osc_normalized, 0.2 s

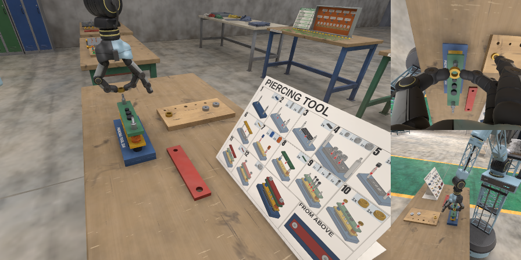R 568 -136 164, 2 -3 -100, 52 -86 3, 19, tips 0 -25 158, 30 96 176, 0 18 160, -30 95 176. Base. Camera -144 -483 471, 84 9 -54, 11 -99 1

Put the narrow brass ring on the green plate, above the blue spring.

[0.004, -0.012, -0.024, 0.032, 0.014, 0.000, 0.94, 0.000, 0.000, 0.000, 0.000, 0.000, 0.000, 0.000, 0.000, 0.000, 0.000, 0.000, 0.000, 0.000, 0.000, 0.000]
